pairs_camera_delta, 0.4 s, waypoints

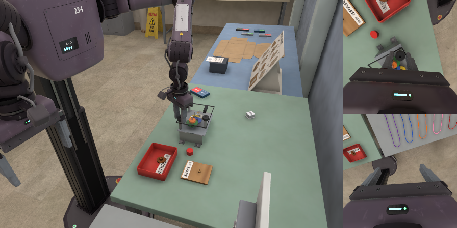R -263 92 502, 5 81 58, -53 51 -68, 110. L 37 15 1022, 5 82 58, -59 -44 67, 34. Base. Camera 711, -5 -82 -58

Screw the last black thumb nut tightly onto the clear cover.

R: position x=+0 y=+0 z=+0 rotation rx=-0.1 ry=+0.0 rz=+0.0 | L: position x=-1 y=+0 z=+0 rotation rx=-2.3 ry=-39.5 rz=-27.8 | base forward=+0 left=+0 turn_left=+0.0
